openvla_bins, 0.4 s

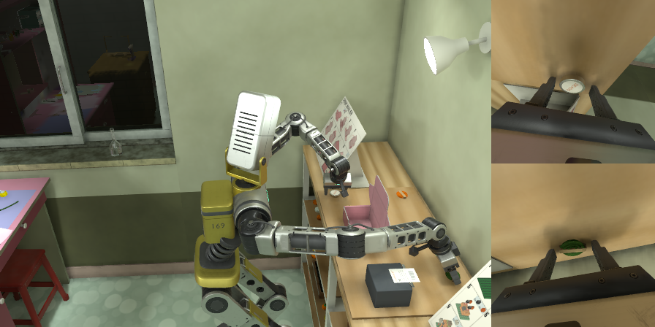R 682 360 1505, 49 75 44, -1 -50 87, 67. L 381 122 1944, 7 54 84, -100 0 8, 65. Base. Camera 1121, -4 -86 -50

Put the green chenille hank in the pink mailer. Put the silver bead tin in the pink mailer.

128 128 128 128 128 128 133 128 128 128 128 128 128 131 128 128 128
